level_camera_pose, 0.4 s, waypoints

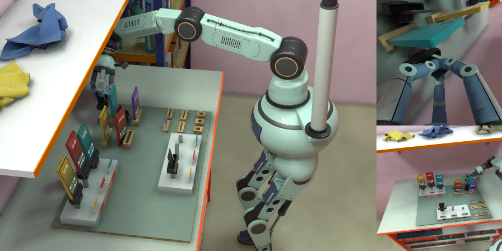R -340 1111 1549, -13 62 -77, -77 -55 -31, 0, tips 0 -6 145, 6 2 145, -8 5 146. Base. Camera 1231, 0 63 77, 100 0 0
R415778637487562423423445469000t500500500i500500500m500500500 B500500500

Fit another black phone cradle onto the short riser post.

R417752627488562423425444466040t500527479i467482466m536479466
